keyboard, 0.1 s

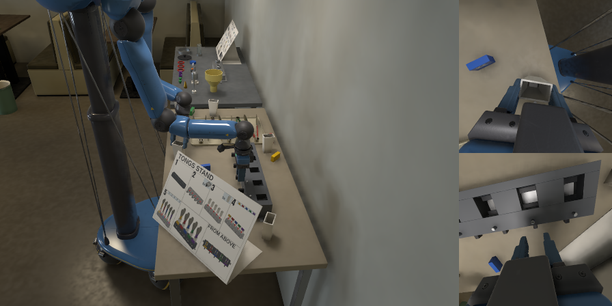R 81 870 1055, 0 100 0, 10 0 -99, 33. L -214 898 1314, -12 94 -32, -94 0 35, 57. Base. Camera 992, 2 58 81, 100 -4 0

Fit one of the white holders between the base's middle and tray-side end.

L> r1 x10
